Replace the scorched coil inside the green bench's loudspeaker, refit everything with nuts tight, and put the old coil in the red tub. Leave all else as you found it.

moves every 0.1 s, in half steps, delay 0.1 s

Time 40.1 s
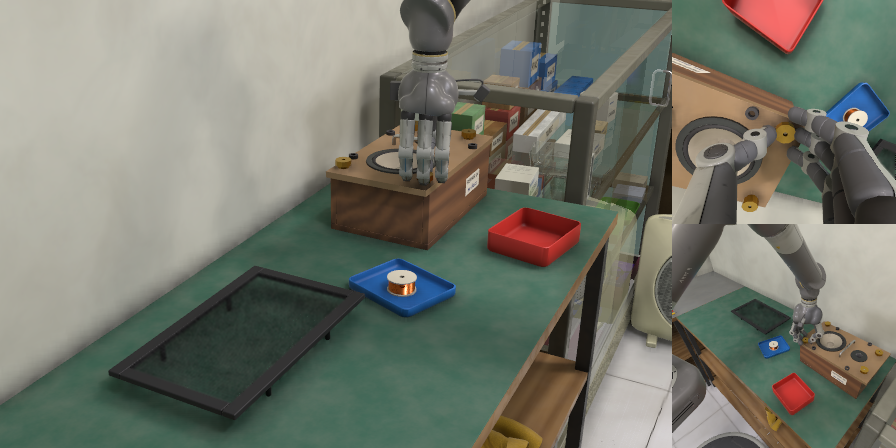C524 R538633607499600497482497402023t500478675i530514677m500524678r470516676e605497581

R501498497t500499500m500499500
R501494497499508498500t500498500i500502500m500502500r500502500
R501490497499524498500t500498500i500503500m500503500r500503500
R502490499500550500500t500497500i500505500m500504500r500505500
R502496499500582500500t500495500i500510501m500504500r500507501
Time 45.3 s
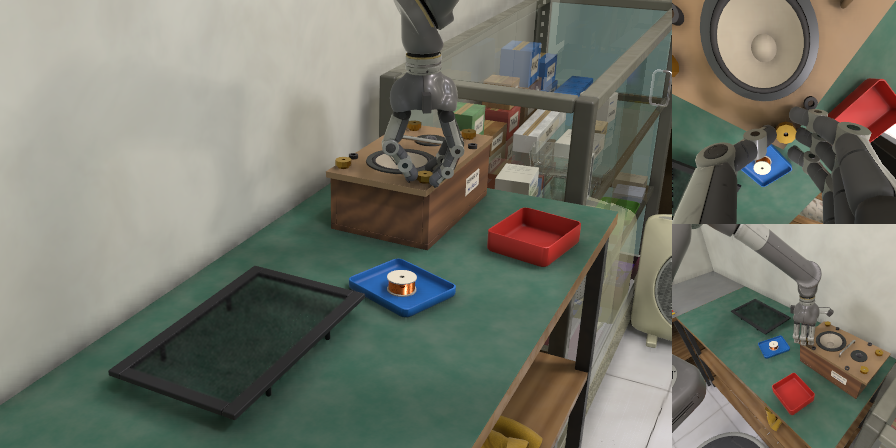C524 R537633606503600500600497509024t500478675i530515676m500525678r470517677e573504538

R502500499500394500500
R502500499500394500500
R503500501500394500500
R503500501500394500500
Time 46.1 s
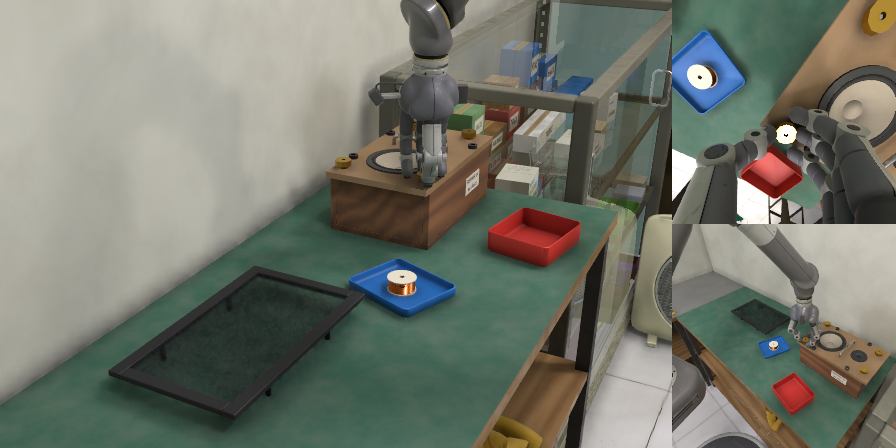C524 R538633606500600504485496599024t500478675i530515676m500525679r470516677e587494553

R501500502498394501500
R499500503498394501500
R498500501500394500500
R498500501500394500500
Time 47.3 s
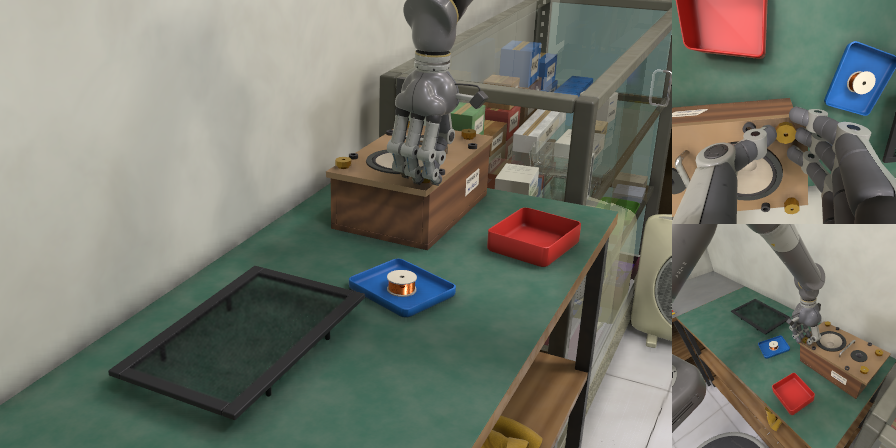C524 R538633607498600498447497415024t500478675i530515676m500525679r470516677e604495579

R498502496499462498500
R500500496
R500500496500500500500
hold
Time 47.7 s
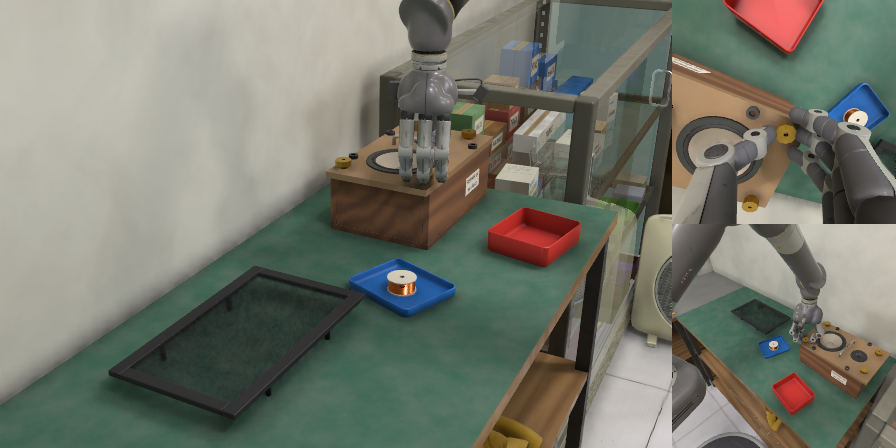C524 R538633607500600497483497402024t500478675i530515676m500525679r470516677e606497582

hold
Rt500505499m500495499
R500498496498504501500t500501500m500499500
R503492496497518499500t500498500i500502500m500502500r500502500
R503488496496536500500t500498500i500503500m500503500r500503500
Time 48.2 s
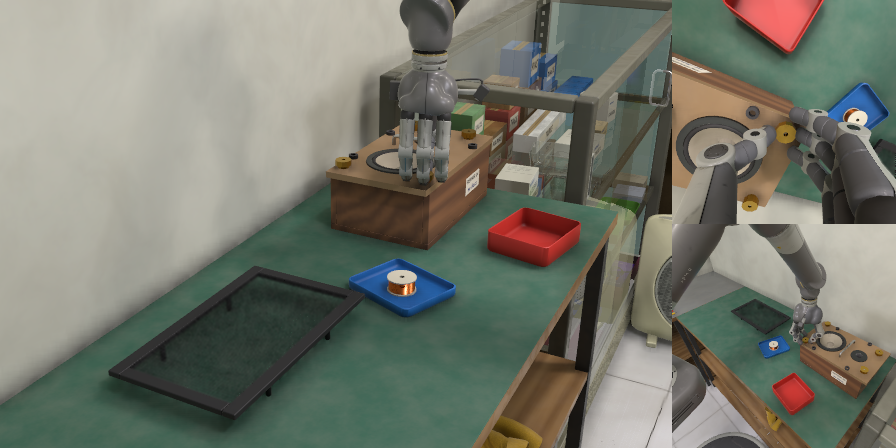C524 R538633607499600497482496402025t500477676i530515676m500525679r470516677e606497582

R501490497498568501500t500497499i500505500m500504499r500505500
R502498499500596500500t500495500i500507501r500507501
R501500497500606500500i500508502m500500499r500507501
R501500497500608500500t500497500m500499500r500506501
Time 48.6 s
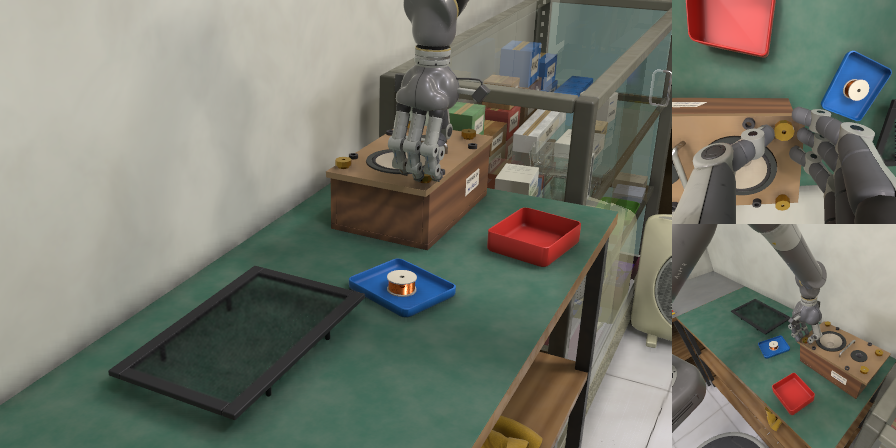C524 R538631607497600496438495422031t500474676i530520676m500529678r470521677e605494578

R504500498500610500500i500504501m500498500
R502500499500610500500i500503500
R501500497500608500500i500502500
R500500496500608500500
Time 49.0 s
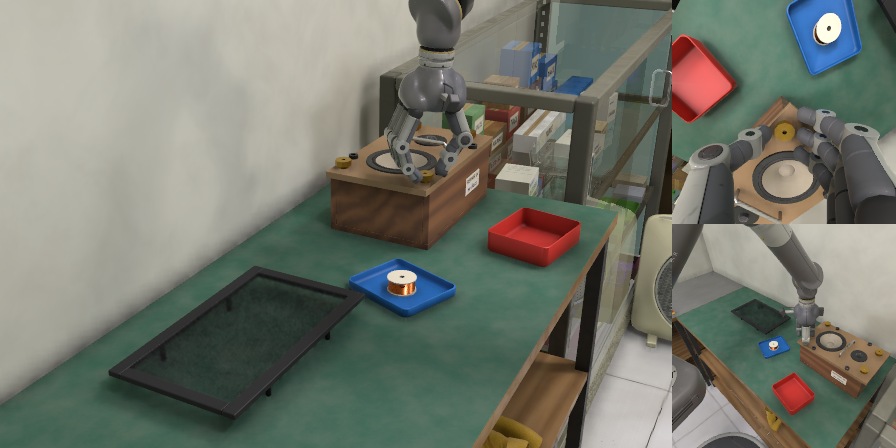C524 R539631606495600500400495493033t500471676i530526678m500527678r470526678e600491570

R498500496500610500500r500501500
R499500498500608500500
R499500498500608500500
R499500498500608500500
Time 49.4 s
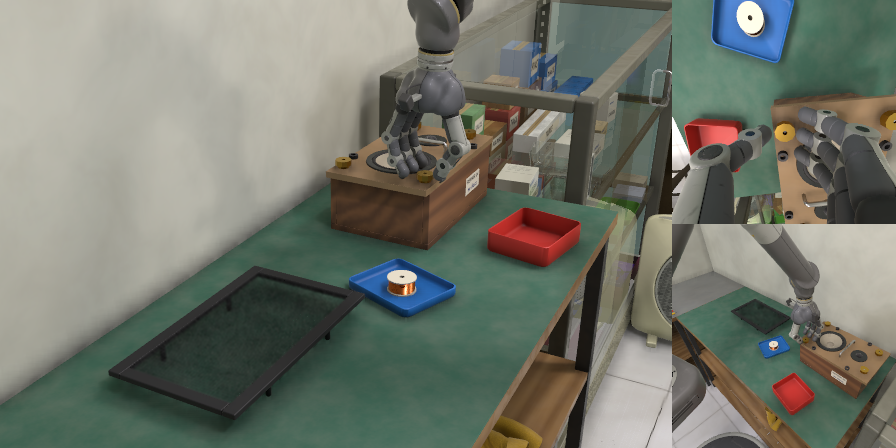C524 R538631606496600503428495569033t500471676i530527678m500527678r470527678e594491560

R497500499502610499500
R497500499502610499500
R497500499500608500500
R498500501500608500500
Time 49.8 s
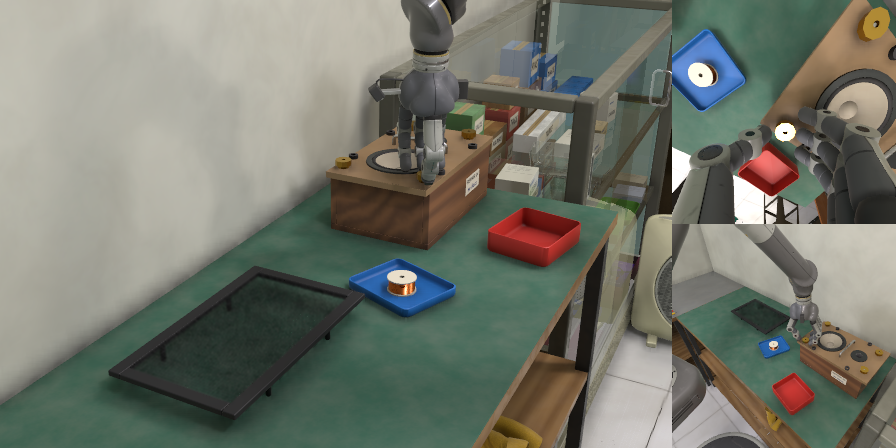C524 R538631606500600505503495600033t500471676i530527678m500527678r470527678e586493550

R496500502500608500500
R498500501500608500500
R499500503500608500500
R499500503500608500500
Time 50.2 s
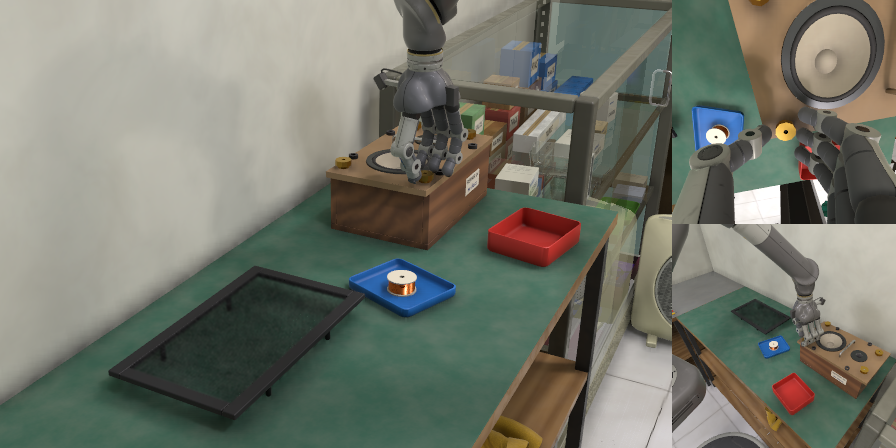C524 R538631606504600503576495565033t500471676i530527678m500527678r470527678e579498542

R499502503499608498500
R499500503499608498500
R501500502502608499500
R503502501502604499500
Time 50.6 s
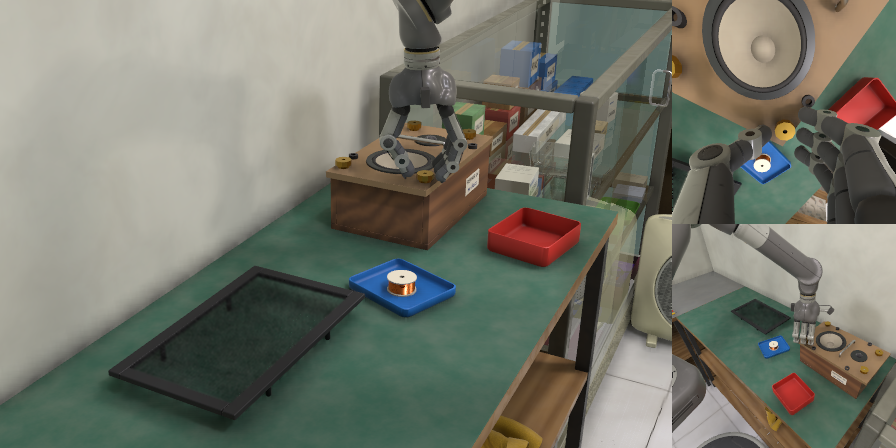C524 R537631606505600499599495488033t500471676i530527678m500527678r470527678e572505536

R501508502500578500500
R501514502500548500500
R501510502500522500500
hold
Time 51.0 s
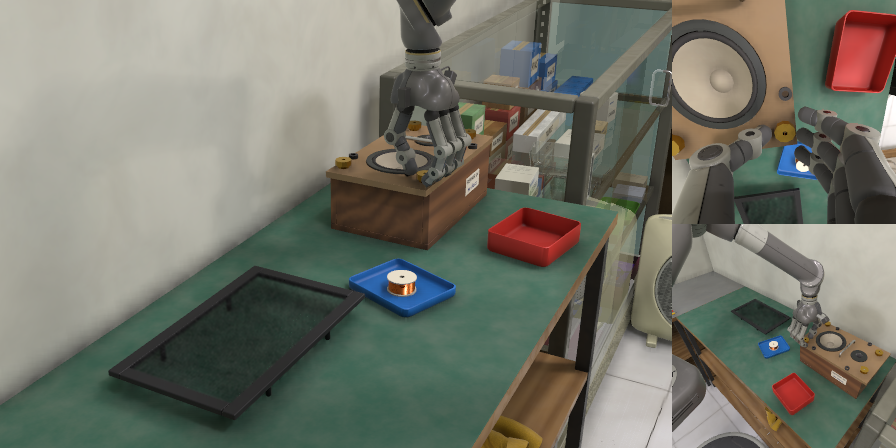C524 R538633607504600496575495434033t500471676i530527678m500527678r470527678e568511532

R500500500
hold
Rt500504500i500496500m500496500r500496500
Rt500505500m500495500r500491500
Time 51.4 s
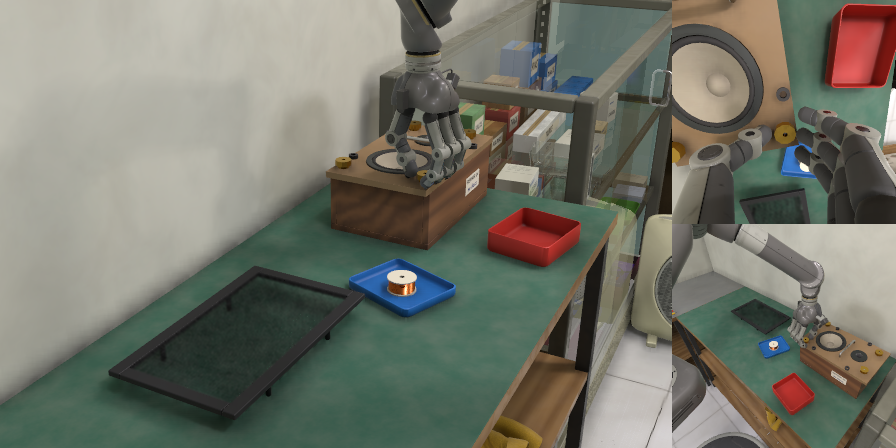C524 R538633607504600496573495432033t500471676i530527678m500527678r470527678e567512532

Ri500496500r500496500
Rt500505500i500496500m500501500r500495500
R500500500t500499500i500496500r500496500
Rt500499500i500496500
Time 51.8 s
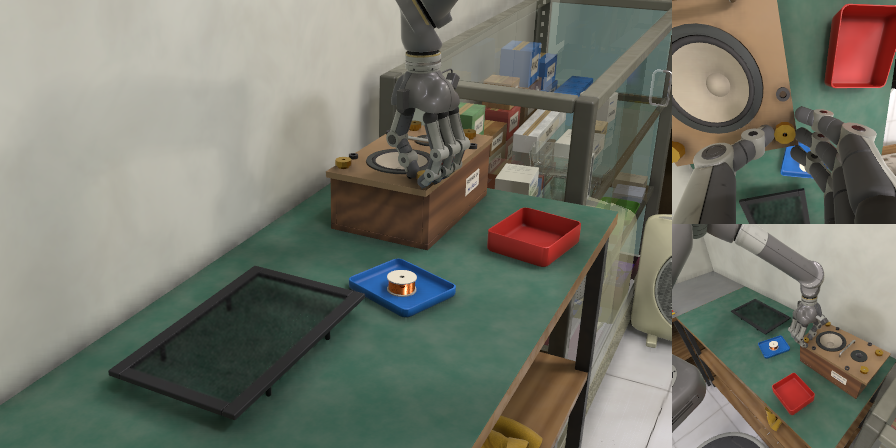C524 R538633607504600496573495432028t500475676i530522678m500526678r470521678e567512532

Rt500502499i500501500m500498499r500501500
Rt500507498i500499499m500495499r500500499
Rt500511497i500498499m500494499r500498499
Rt500512497i500496499m500493499r500496499
R502500499500492500500m500493498
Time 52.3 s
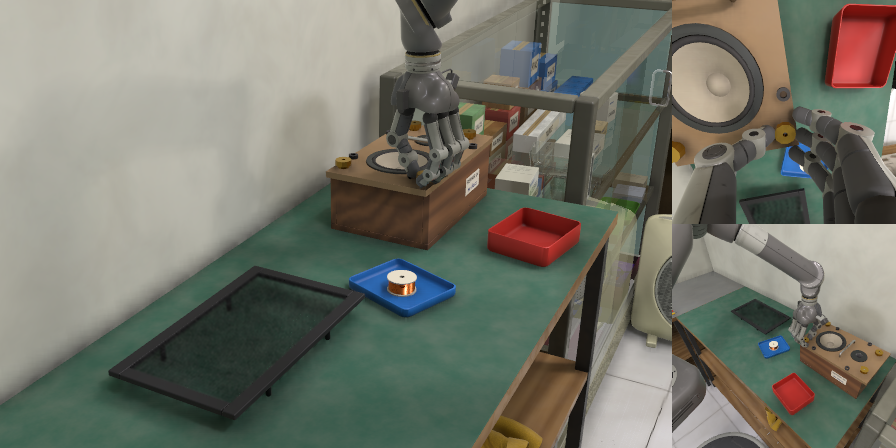C524 R538633607504600496573495432026t500477676i530519677m500526678r470518677e567512532

R501500497500454500500m500492498e515480515
R503500496500412500500
R503498496500394500500
R503498496500390500500i500499500m500491498r500499500
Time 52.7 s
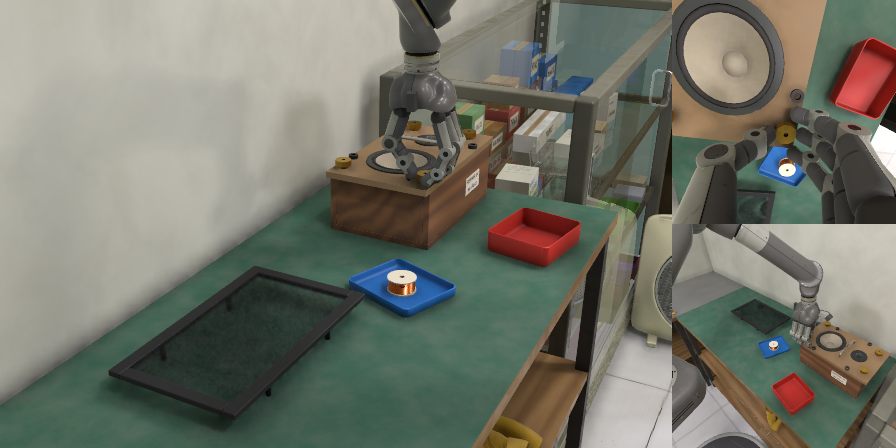C524 R537633606505600498595495470025t500478676i530517677m500526678r470515677e570508535

R503500496500388500500
R504500498500388500500i500499500
R504498498500390500500
R504498498500390500500
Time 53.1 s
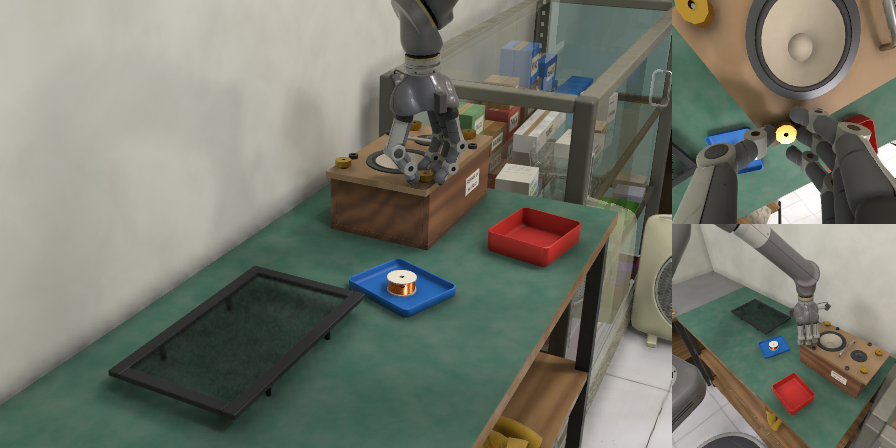C524 R537633606504600503586495550025t500478676i530516677m500526679r470514677e576501540

R503498501500390500500
R503498501500392500500t500510497i500499500m500489497r500499500
R503498501500392500500
R501498502500392500500
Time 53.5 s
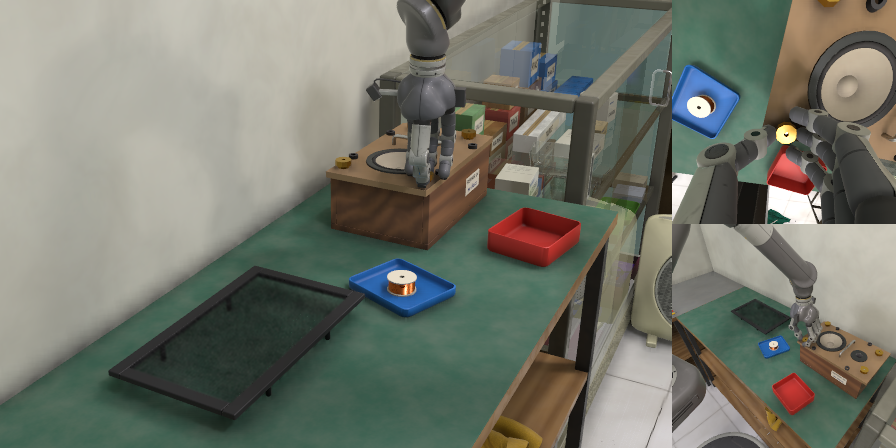C524 R538633605501600505521494598025t500478676i530515677m500526679r470514677e583496548

R501498502498390501500
R501498502498390501500
R499498503500392500500
R499498503500392500500
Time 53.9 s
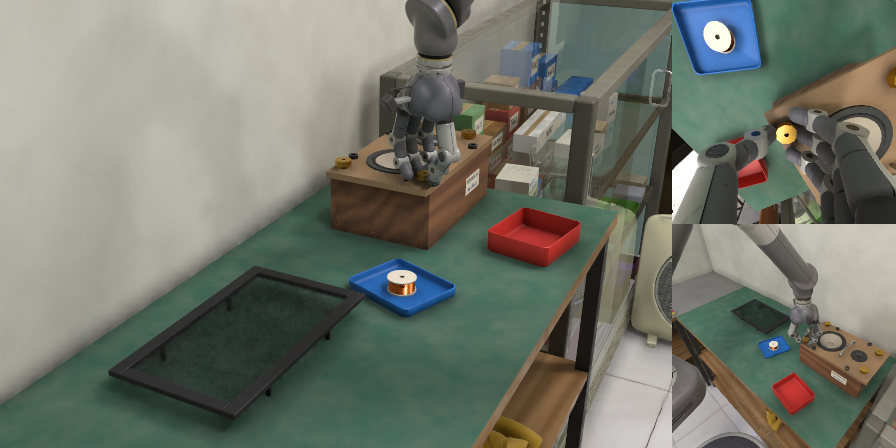C524 R539633606497600504441495581025t500478676i530515677m500526679r470514677e591492557

R499498503498392501500
R499498503498392501500
R498498505500390500500t500510496r500499499
R497498504500390500500i500499499m500489497
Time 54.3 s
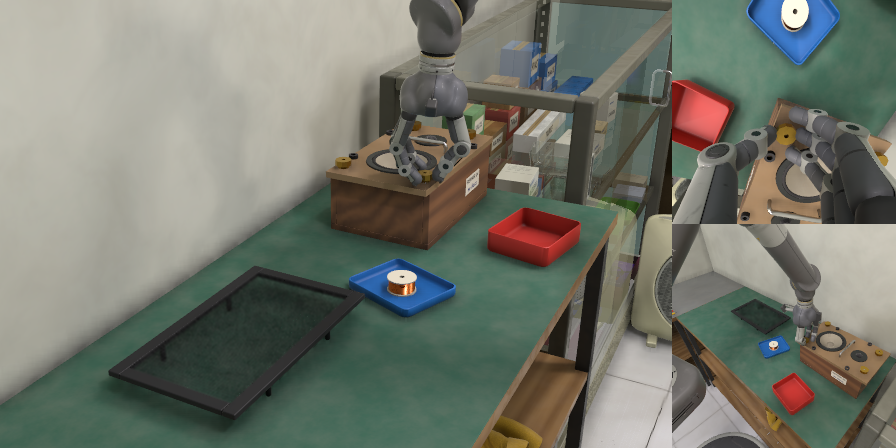C524 R539633606495600501401495511024t500479676i530515677m500525679r470514677e598492567

R496500502498392501500i500499500r500499500
R496500502498392501500
R496498500500392500500
R496498500500398500500
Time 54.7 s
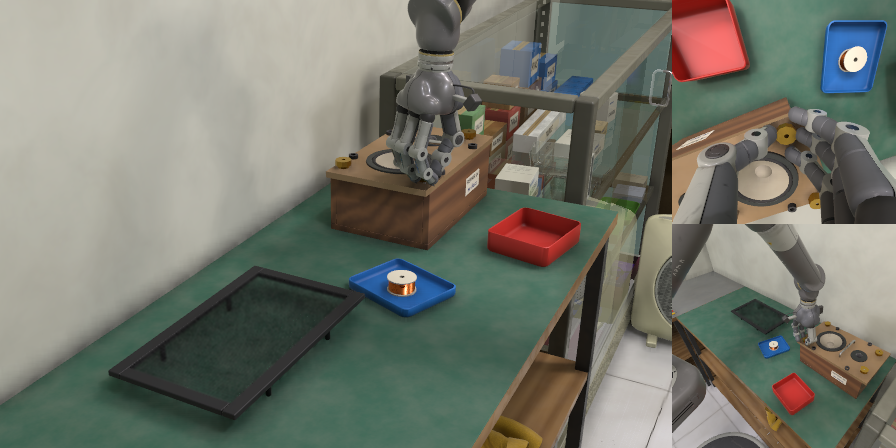C524 R539633607496600497425495434023t500479676i530514676m500526679r470513676e603494576

R495496498500436500500
R496492497
R498486496
R498482496
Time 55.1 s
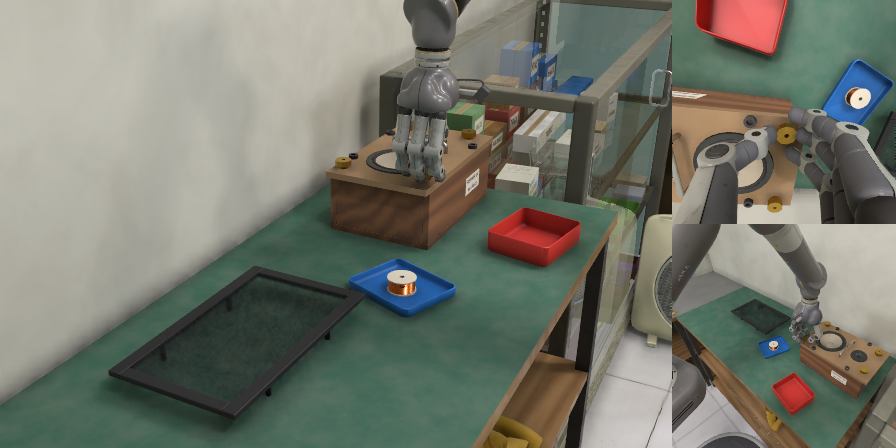C524 R538632607497600496456495410023t500479676i530514677m500526679r470513676e606495580

R499486498
hold
hold
hold
R500466487500520500500
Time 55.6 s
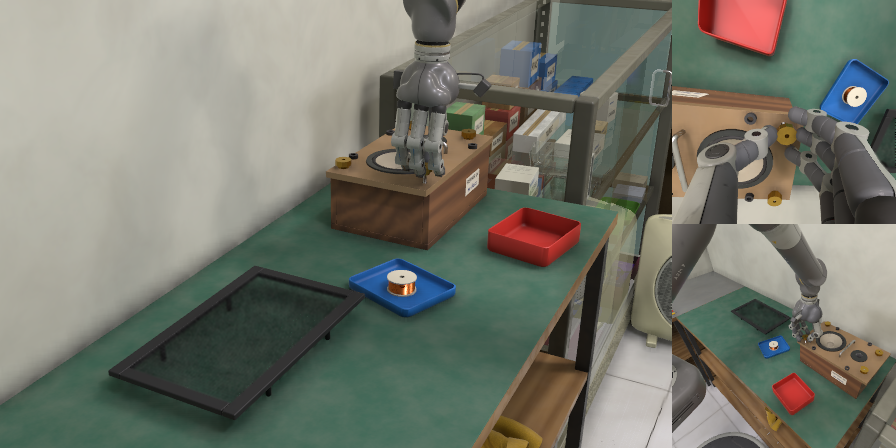C524 R538629607497600496455495411023t500479675i530514677m500526679r470513676e607494580

R501438468500540500500
R501452434500554500500
R501488404499562498500
R498518394499560498500
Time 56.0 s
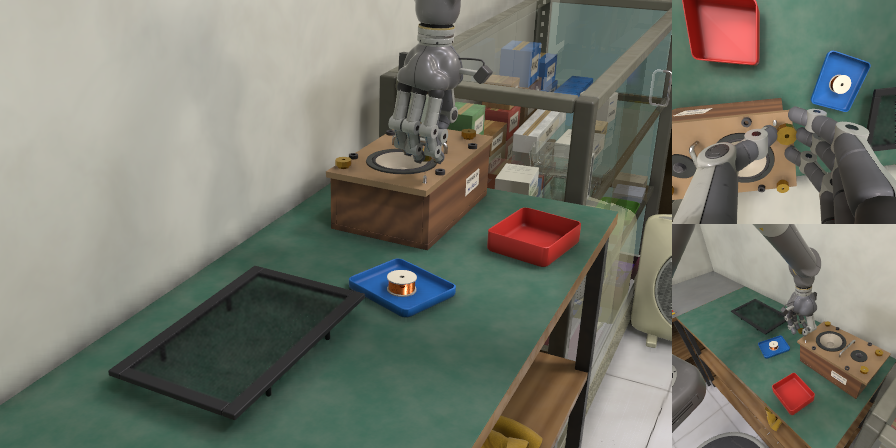C524 R538621599496600497434495425023t500479675i530514677m500526679r470513676e609487571

R499534396500554500500
R500544400500548500500
R499548401498544501500
R499550401498544501500
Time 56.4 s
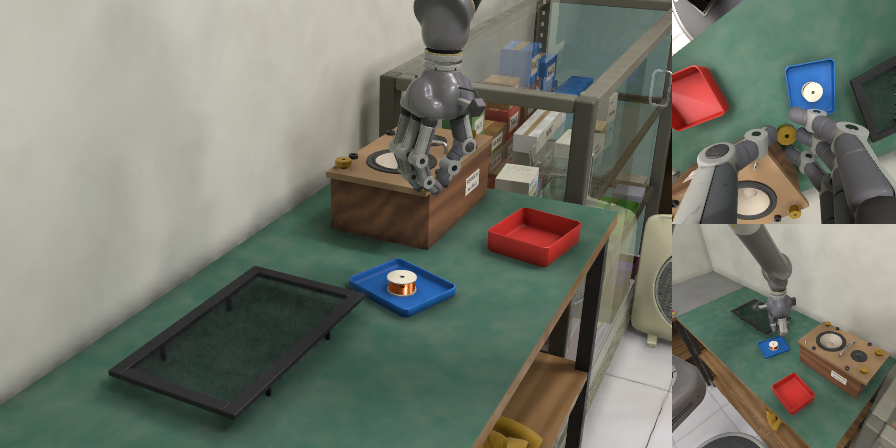C524 R538627577495600498409495459023t500479675i530514677m500526679r470513676e603484559

R499550401500544500500t500508498m500487496
R499550401500544500500
R500552402500544500500
R501554404500544500500
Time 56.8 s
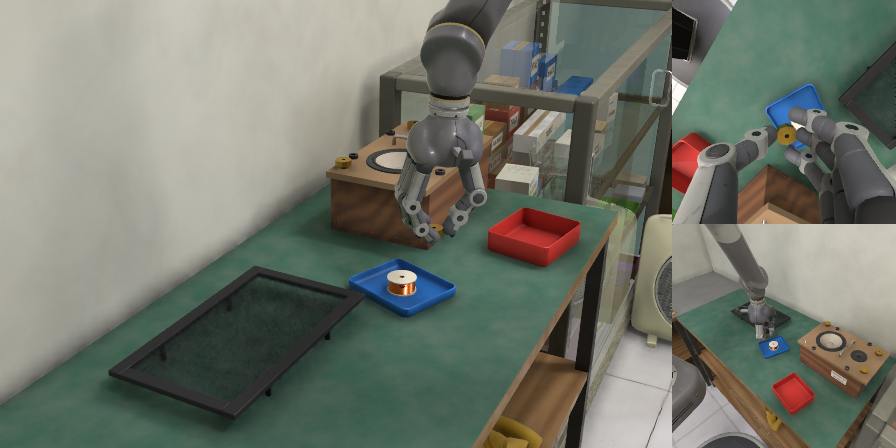C524 R538639555495600500401495491023t500479676i530514677m500526679r470513676e594486547

R499554405500544500500
R499558410500544500500
R499560419501542502500
R499558444501532502500
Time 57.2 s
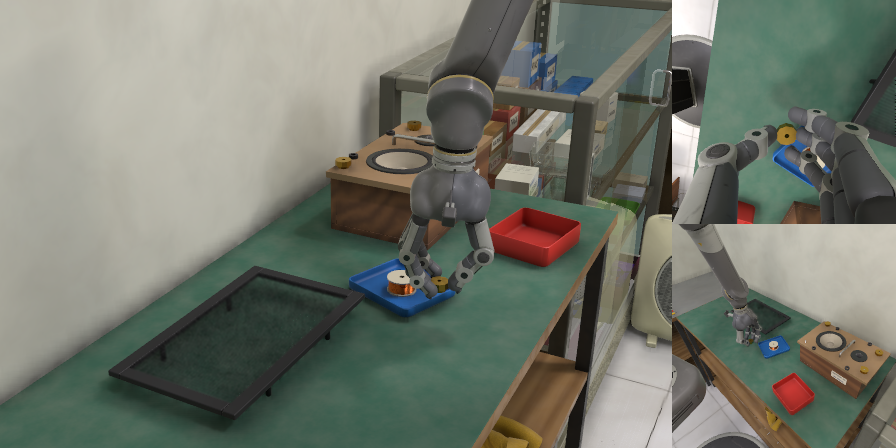C524 R537651534496600502403495525023t500479676i530514677m500526679r470513676e583493530

R500552470498522501500
R501538488
R502524499
R502512499500500500500
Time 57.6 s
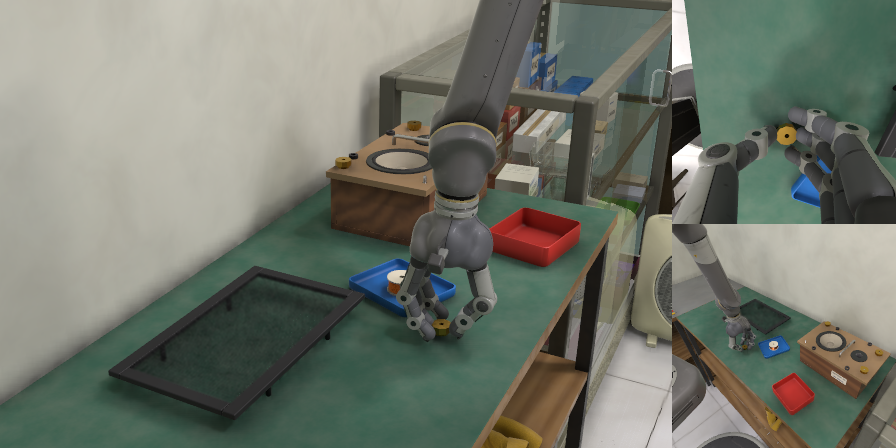C524 R537663526496600502409495542023t500479676i530514677m500526679r470513676e575501522

hold
hold
hold
Rt500504499m500493498
Rt500499500m500499500
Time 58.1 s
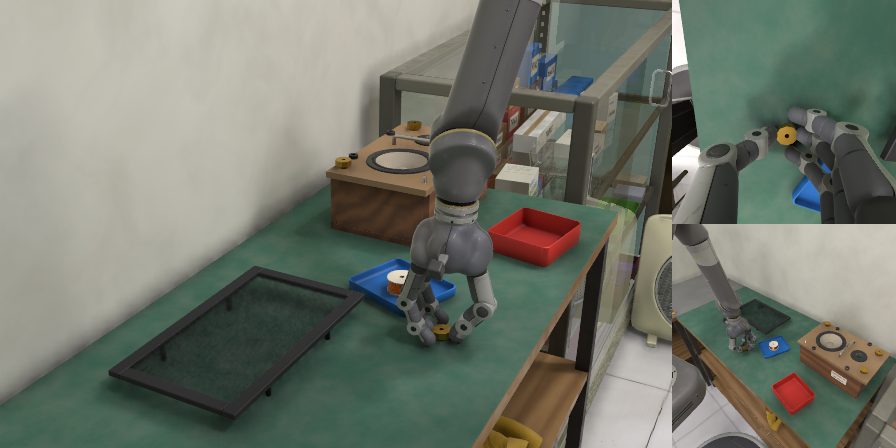C524 R538664526496600502409495542023t500480676i530514677m500526679r470513676e574502522

Rt500498500i500502500m500501500r500502500
Rt500497500i500503500m500502500r500503500
Rt500496500i500505500m500503499r500505500
Rt500492500i500510501m500506499r500511501
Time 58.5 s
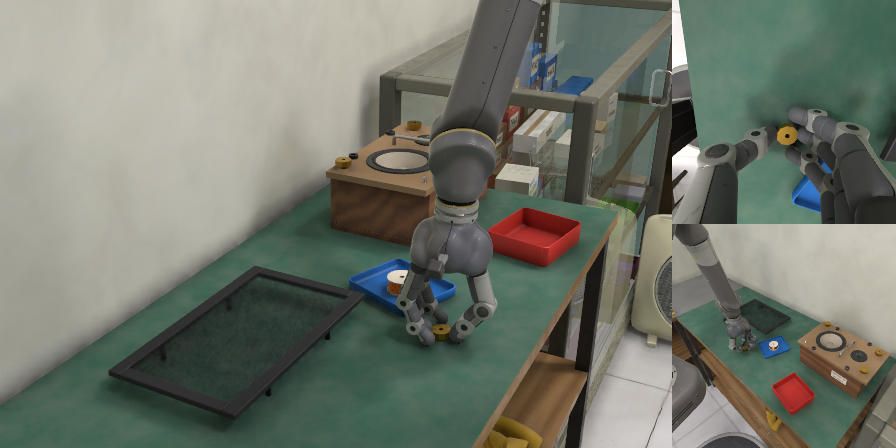C524 R537664526496600502409495542027t500478676i530515677m500528679r470514676e574502522

Rt500491500i500510501m500504499r500511501
Rt500491500m500500499r500509501
Rt500492501i500504501m500496500r500505501
Rm500495500
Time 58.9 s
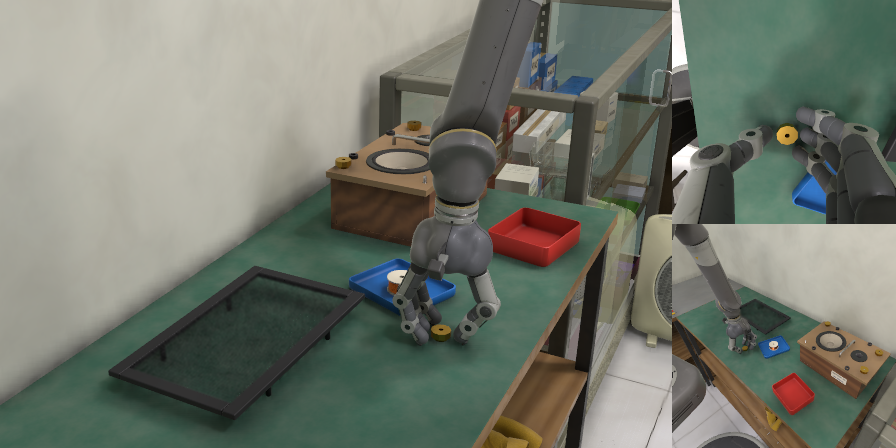C524 R537664526496600502409495542038t500471675i530525677m500532678r470525677e574502522

hold
Ri500501500r500501500
hold
Rt500498501
hold
R501486502501504502500t500499501
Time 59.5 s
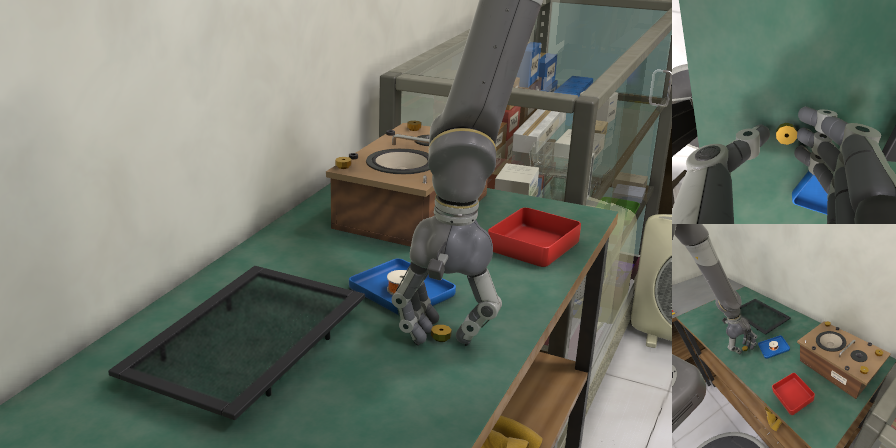C524 R537664526496600502409495542036t500468676i530527678m500528678r470527678e574502522

R499458503501512502500
R493434517500532500500t500502500
R484426545500560500500t500503499
R474430569500580500500
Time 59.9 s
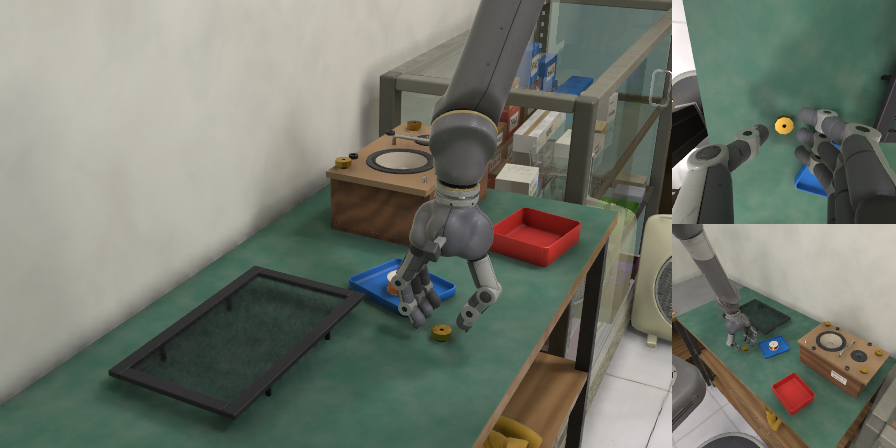C524 R537656527496600503415495553037t500467677i530527678m500528678r470527678e579496521

R469440582499584498500
R468450588499582498500t500501500
R468456592500580500500
R467460595500576500500
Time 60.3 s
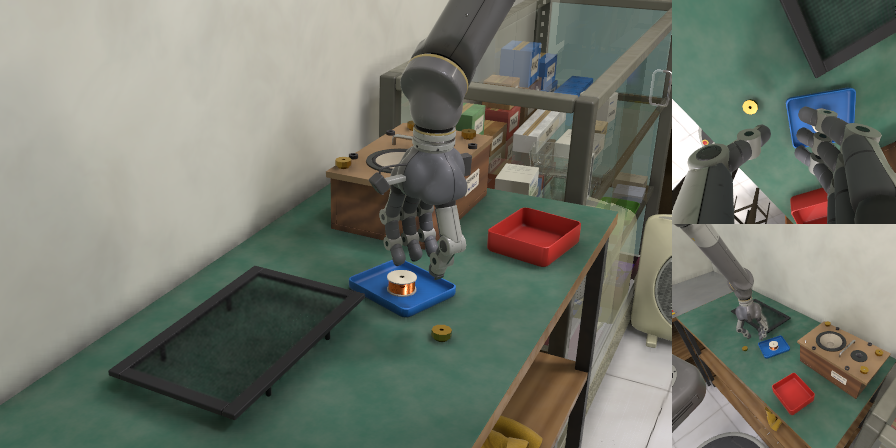C524 R531642544498600504462496592035t500470676i530527678m500528678r470527678e584492521

R466462598500574500500
R466466598502574499500
R466468598502574499500
R464466597500574500500
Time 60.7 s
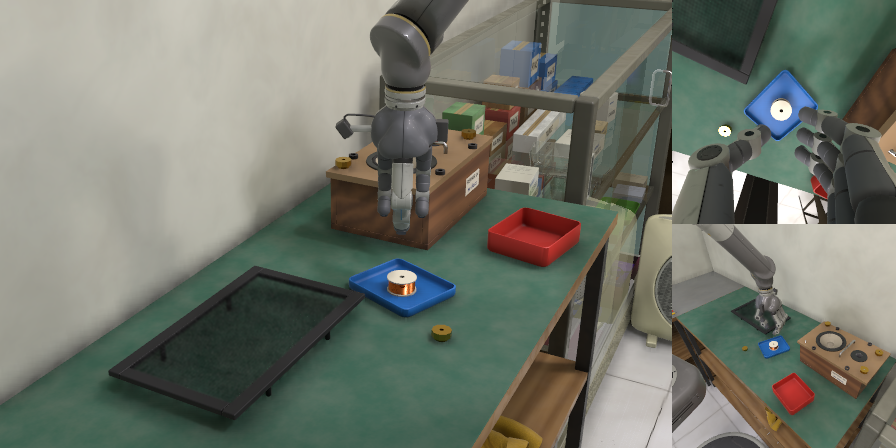C524 R524634566501600504519496598034t500470676i530527678m500528678r470527678e581495524

R466466598500572500500
R467468599500572500500
R467470599501574502500
R465470599501576502500
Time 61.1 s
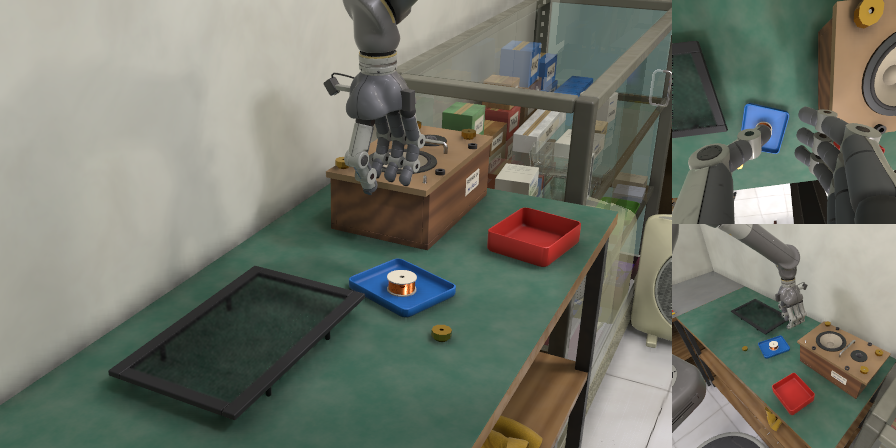C524 R516626587504600502569496572034t500470676i530527678m500528678r470527678e574503529

R465472599501578502500
R467478602501582502500
R467486602500588500500
R469498594500590500500
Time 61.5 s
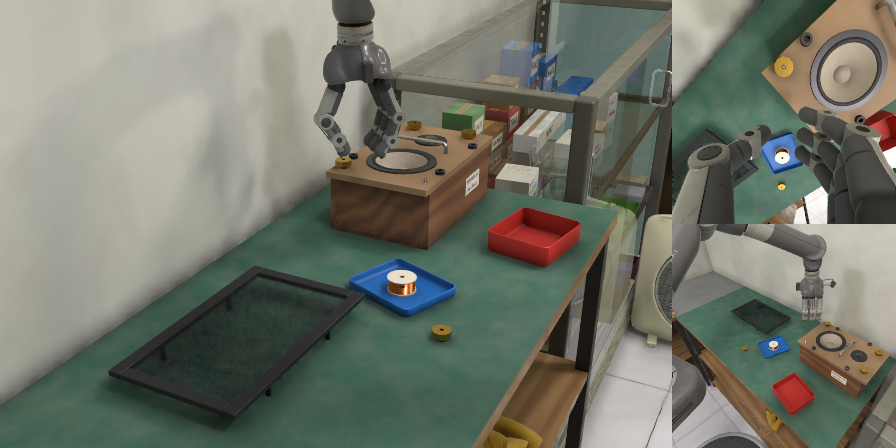C524 R508620609504600500598496520034t500470676i530527678m500528678r470527678e566515539

R474516578501584502500
R483526552502568504500
R490530528502548504500
R494524510501528502500
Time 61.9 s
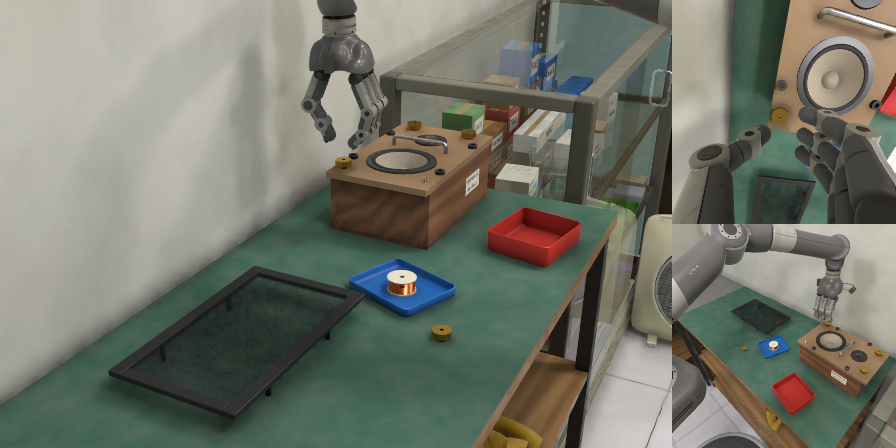C524 R503622626504600498591496459034t500470676i530527678m500528678r470527678e562532553

R499512503
R500502500503502501500
hold
R501500497500500500500
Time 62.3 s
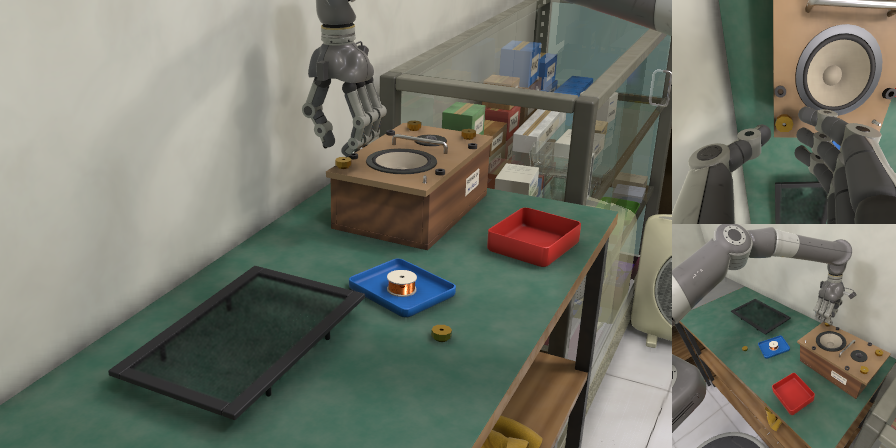C524 R502626627503600498585497447034t500470676i530527678m500528678r470527678e561535554

hold
R501500502
hold
hold
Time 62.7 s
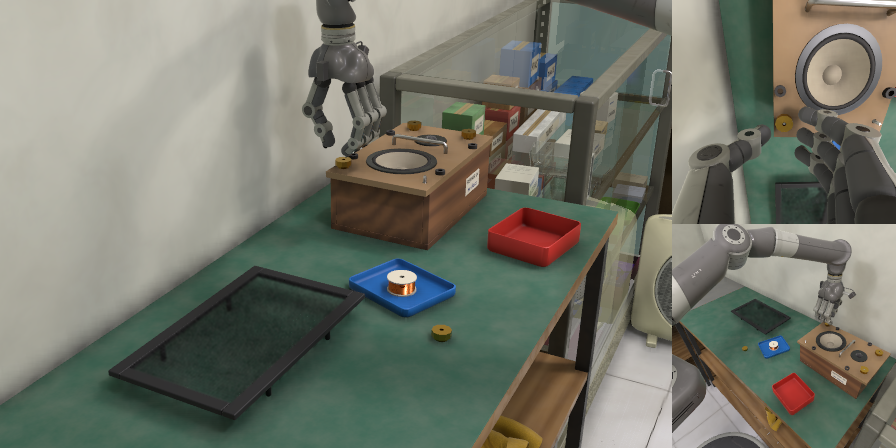C524 R502626627503600498585497447034t500470676i530527678m500528678r470527678e561535554

hold
R501520502500518500500
R501540502500534500500
R500540500500524500500
R500528500500508500500
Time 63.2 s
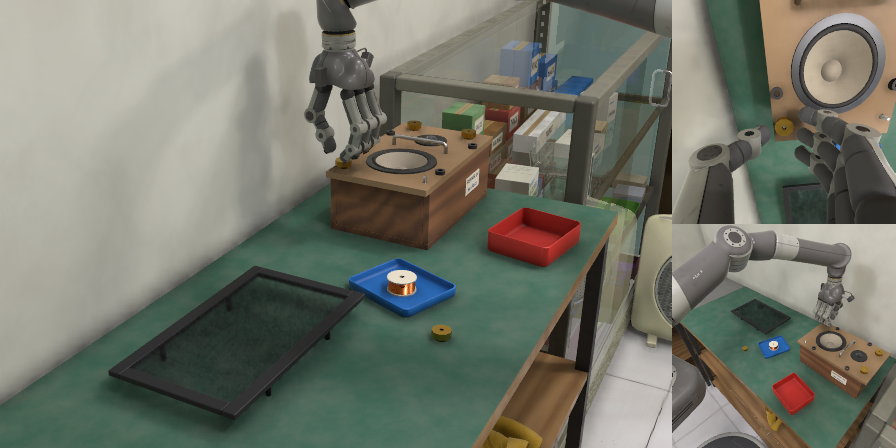C524 R502630627503600498578496437034t500470676i530527678m500528678r470527678e560538554

R502512499
hold
R500500500
hold
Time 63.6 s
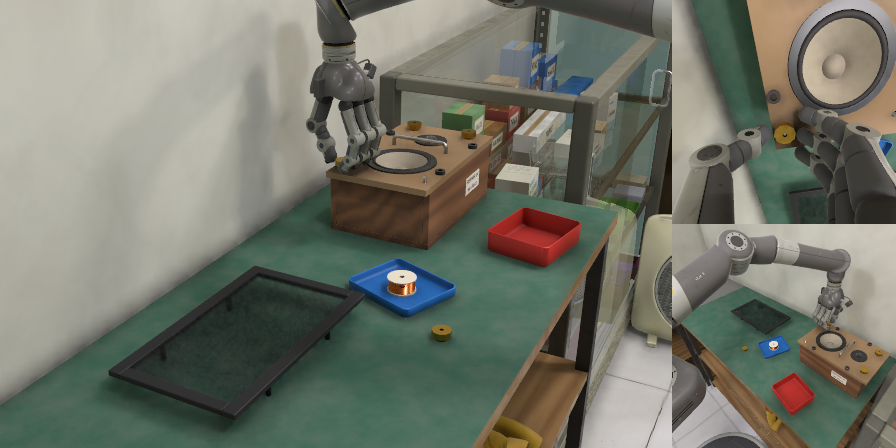C524 R502634627503600498575496434034t500470676i530527678m500528678r470527678e560539554

Rt500504500i500496500m500496500r500496500
Rt500505500i500495500m500495500r500495500
Rt500505500m500495500
Rt500505500i500495500m500499500r500495500
Rt500502500i500499500m500499500r500499500
Rt500507497i500497499m500495498r500497499
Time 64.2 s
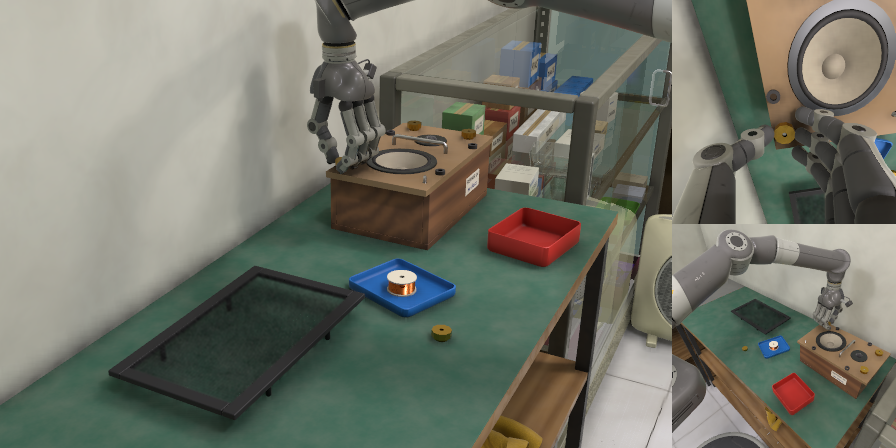C524 R502634627503600498575496434027t500475676i530523678m500525679r470522678e560540554

Rt500515494i500494498m500490497r500494498
Rt500520491i500490496m500486495r500490496
R500498500500496500500t500519492i500492497m500487496r500492497
R502498499500478500500t500519493i500494498m500485496r500494498
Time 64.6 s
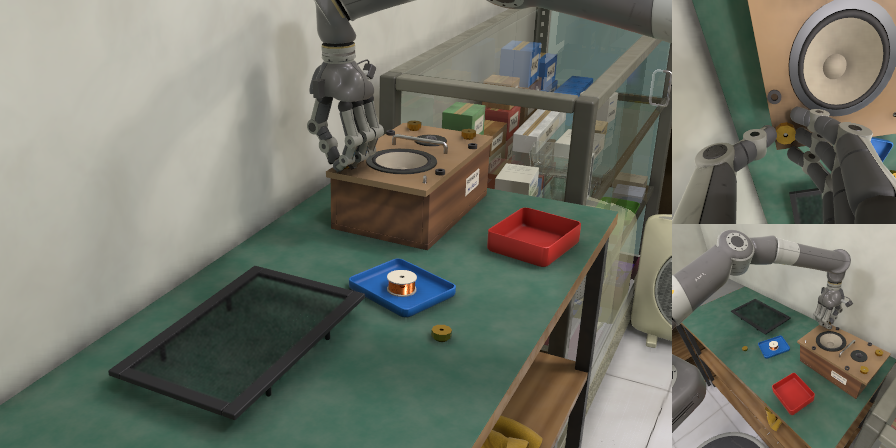C524 R502634628503600498576496435023t500479674i530515675m500525678r470515675e560540554

R501498497500456500500t500518493m500484495
R501498497500446500500m500483495
R503498496500440500500i500498500r500498500
R503498496500424500500i500499500r500499500
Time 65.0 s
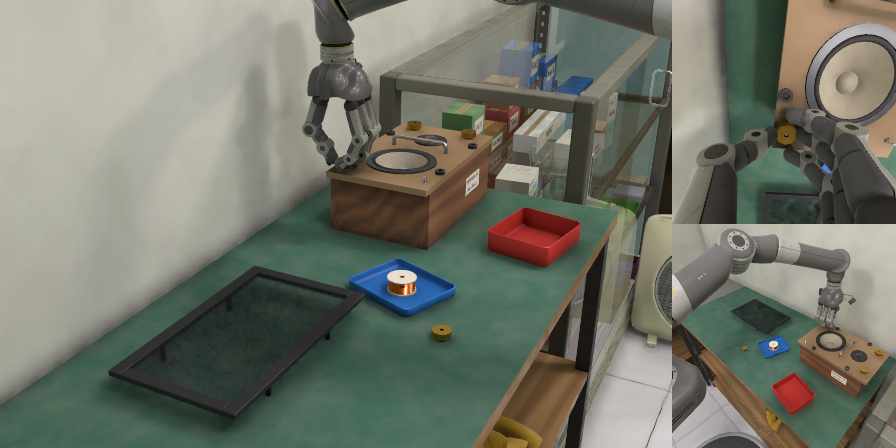C524 R502634627504600498592496462022t500479674i530511674m500525678r470511674e560538555

R504498498500404500500
R504498498500394500500t500516494r500501500
R504498498500392500500t500515495i500501501r500501501
R504498500500392500500t500514495m500484496
